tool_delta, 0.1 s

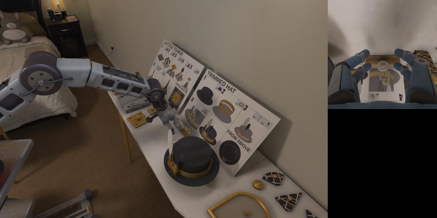R 34 699 697, 31 94 16, -49 1 87, 56, tips 18 -36 147, 18 35 147, -18 36 147, -18 -36 146. Base. Camera 764, 0 65 76, 100 1 0

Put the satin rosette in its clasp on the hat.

R500500501500499500500t500500500i500500500m500500500r500500500 B500500500
